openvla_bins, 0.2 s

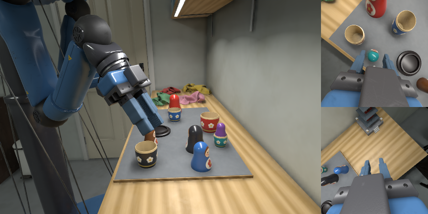R -20 35 383, 54 84 -4, -52 30 -80, 28. L -96 -14 1107, 49 72 49, 48 25 -84, 54. Base. Camera 449, -6 -95 -32

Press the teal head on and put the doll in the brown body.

128 128 128 128 128 128 75 128 128 128 128 128 128 147 128 128 128
